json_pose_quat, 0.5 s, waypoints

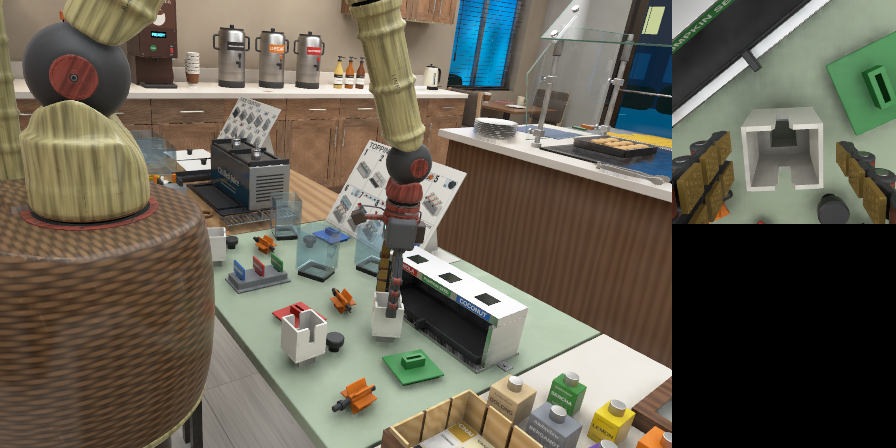R 508 -210 855, -1 1 -100, -71 -71 0, 86. Base. Camera -195 -728 1337, 67 65 -36, 72 -69 8
{"arm": {"position": [0.508, -0.210, 0.855], "rotation": [0.001, -0.924, 0.383, 0.005], "gripper": 0.086}, "base": [0.000, 0.000, 0.000]}

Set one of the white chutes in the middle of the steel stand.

{"arm": {"position": [0.507, -0.210, 0.839], "rotation": [0.001, -0.924, 0.382, 0.003]}}
